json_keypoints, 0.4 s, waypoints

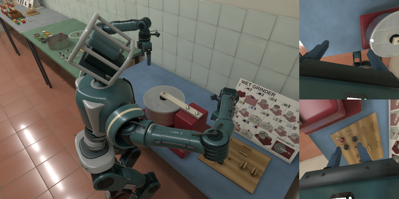R 484 -290 186, 0 0 -100, 99 11 0, 45. L 364 248 355, -1 1 -100, -18 -98 0, 110. Base. Camera -117 -727 952, 34 68 -65, 88 -48 -4
{"right": {"points": [484.9, -290.2, 305.9, 452.0, -293.4, 186.0, 517.0, -285.9, 185.8]}, "left": {"points": [364.7, 247.2, 474.9, 351.9, 184.1, 354.6, 375.3, 311.8, 355.2]}, "base": [0.0, 0.0, 0.000]}

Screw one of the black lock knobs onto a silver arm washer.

{"right": {"points": [513.2, -324.9, 183.6, 481.7, -333.5, 63.6, 545.0, -316.6, 63.6]}, "left": {"points": [365.0, 247.1, 475.1, 352.2, 184.1, 354.8, 375.6, 311.8, 355.4]}}
